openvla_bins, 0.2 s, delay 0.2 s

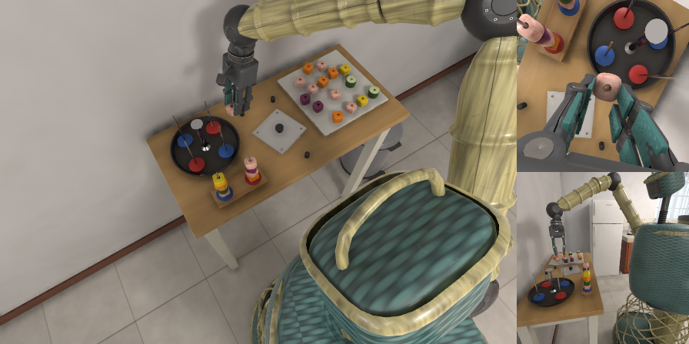R -59 -195 895, -11 56 82, -62 -68 38, 30. Base. Camera 905, -6 -44 -90

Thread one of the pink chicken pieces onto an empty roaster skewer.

118 137 125 128 128 128 65 128 128 128
